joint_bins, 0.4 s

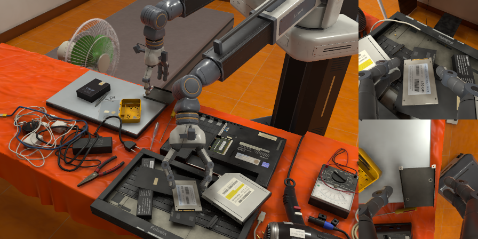R joints -28 83 200 0 -83 163, 593 120 790, 0 -1 -100, -70 -71 1, 87, tips 0 -53 145, 12 51 147, -12 51 147. L joints 26 76 197 -45 -50 160, 640 601 794, 20 70 -69, 96 -27 1, 61, tips 0 40 145, 12 -38 146, -12 -38 146. Torso joints 602. Camera 879 1201 1497, -26 -75 -61, -95 31 2

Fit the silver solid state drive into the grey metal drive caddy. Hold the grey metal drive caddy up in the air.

128 120 128 128 139 128 176 128 128 128 128 128 128 128 128 128 126 121 130 123 130 135 124 128 128 128 128 128 128 128 128 128 128
